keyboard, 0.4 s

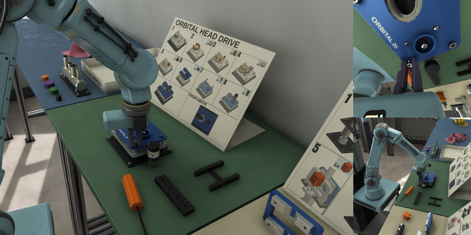R -75 474 657, 0 100 0, 96 0 29, 9. Base. Camera 542, 3 52 85, 100 -5 0

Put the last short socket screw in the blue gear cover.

> s3 e35 x8
